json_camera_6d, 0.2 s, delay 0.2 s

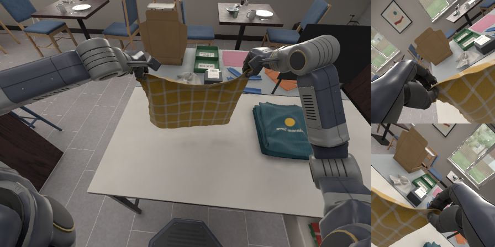R 225 -180 563, -5 34 94, -17 -93 32, 0, tips 15 46 122, 22 56 125, 4 54 124, -13 51 121, -28 53 109. L -149 -166 552, 2 34 94, -6 94 -33, 0, tips 17 -47 121, 22 -59 125, 4 -54 123, -12 -53 121, -28 -55 109. Base. Head 5 52. Camera 1514, 0 -61 -79
{"right": {"position": [0.225, -0.180, 0.563], "rotation": [-0.983, 0.147, -0.109, -0.175, -0.930, 0.325], "gripper": 0.000, "thumb": [0.015, 0.046, 0.122], "index": [0.022, 0.056, 0.125], "middle": [0.004, 0.054, 0.124], "ring": [-0.013, 0.051, 0.121], "little": [-0.028, 0.053, 0.109]}, "left": {"position": [-0.149, -0.166, 0.552], "rotation": [0.998, 0.051, -0.041, -0.061, 0.941, -0.334], "gripper": 0.000, "thumb": [0.017, -0.047, 0.121], "index": [0.022, -0.059, 0.125], "middle": [0.004, -0.054, 0.123], "ring": [-0.012, -0.053, 0.121], "little": [-0.028, -0.055, 0.109]}, "base": [0.000, 0.000, 0.000], "head": [0.087, 0.907]}

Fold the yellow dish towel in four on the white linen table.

{"right": {"position": [0.230, -0.154, 0.555], "rotation": [-0.984, 0.144, -0.109, -0.175, -0.911, 0.373], "gripper": 0.000, "thumb": [0.018, 0.058, 0.116], "index": [0.020, 0.046, 0.121], "middle": [0.004, 0.050, 0.122], "ring": [-0.013, 0.051, 0.121], "little": [-0.027, 0.054, 0.109]}, "left": {"position": [-0.152, -0.141, 0.545], "rotation": [0.998, 0.053, -0.037, -0.063, 0.922, -0.381], "gripper": 0.000, "thumb": [0.017, -0.057, 0.116], "index": [0.020, -0.048, 0.121], "middle": [0.005, -0.053, 0.123], "ring": [-0.012, -0.053, 0.122], "little": [-0.028, -0.056, 0.109]}, "base": [0.000, 0.000, 0.000], "head": [0.086, 0.907]}
